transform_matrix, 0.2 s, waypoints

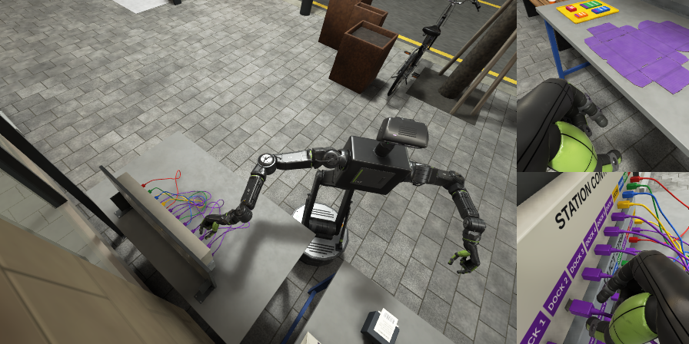R 483 -753 204, 66 -36 -66, -49 -87 -1, 9, tips 15 30 124, 15 65 125, 7 43 70, -10 41 63, -22 40 56. L 398 458 180, 40 -44 -81, -74 -67 0, 18, tips 15 -24 124, 15 -70 125, 7 -43 74, -10 -41 66, -21 -39 59. Base. Camera 840 -519 1310, -57 -3 -82, -17 98 8
right matrix: 0.569 -0.487 0.663 0.483 -0.328 -0.873 -0.360 -0.753 0.754 -0.013 -0.656 0.204; gripper: 0.009; thumb: 0.015 0.030 0.124; index: 0.015 0.065 0.125; middle: 0.007 0.043 0.070; ring: -0.010 0.041 0.063; little: -0.022 0.040 0.056
left matrix: 0.540 -0.740 0.401 0.398 -0.597 -0.673 -0.437 0.458 0.593 -0.003 -0.805 0.180; gripper: 0.018; thumb: 0.015 -0.024 0.124; index: 0.015 -0.070 0.125; middle: 0.007 -0.043 0.074; ring: -0.010 -0.041 0.066; little: -0.021 -0.039 0.059
base: 0.000 0.000 0.000

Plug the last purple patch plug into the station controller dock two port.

right matrix: 0.570 -0.487 0.662 0.483 -0.329 -0.873 -0.359 -0.753 0.753 -0.013 -0.658 0.204; gripper: 0.002; thumb: 0.015 0.035 0.124; index: 0.015 0.061 0.125; middle: 0.006 0.043 0.074; ring: -0.010 0.040 0.066; little: -0.021 0.039 0.060
left matrix: 0.541 -0.740 0.401 0.398 -0.596 -0.673 -0.438 0.458 0.593 -0.002 -0.805 0.180; little: -0.022 -0.039 0.059
